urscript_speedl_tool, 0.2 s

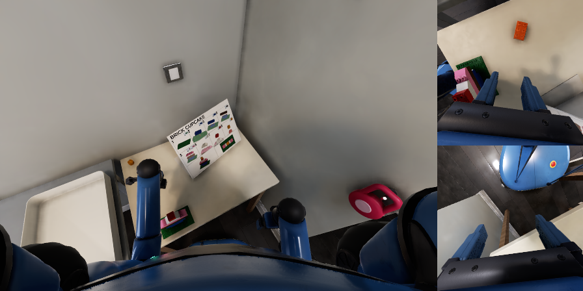R 213 735 125, 0 100 0, -100 0 -6, 94. L -280 750 273, -15 99 1, 5 0 100, 46. Base. Camera 904, 0 82 58, 100 0 0

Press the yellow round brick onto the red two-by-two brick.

speedl(in_tool([0.000, 0.000, 0.000, 0.00, 0.00, 0.00]), a=5) # right
rq_move(0) # right
speedl(in_tool([0.114, 0.180, 0.039, 0.19, -0.28, -1.67]), a=5) # left
rq_move(131) # left
set_base([0.000, 0.000, 0.00])
